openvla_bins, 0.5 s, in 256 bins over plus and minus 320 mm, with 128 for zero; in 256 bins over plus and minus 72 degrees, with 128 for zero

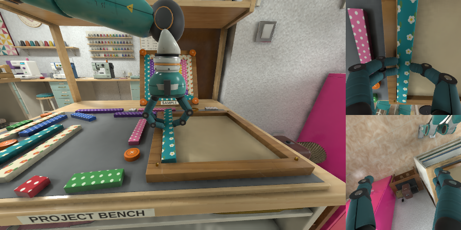R 458 -116 -84, 0 93 37, -95 -11 28, 126, tips 0 -75 146, 12 74 147, -12 74 147. L -14 32 327, 0 91 42, 100 -1 4, 21, tips 0 21 130, 12 -18 131, -12 -18 131. Base. Head 18 22. Camera 195, 0 -93 -37

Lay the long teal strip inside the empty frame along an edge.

128 128 128 128 128 128 255 128 128 128 128 128 128 128 128 128 127 131 130 124 128 127 13 128 128 128 128 128 128 128 128 128 128 128 128 128 128
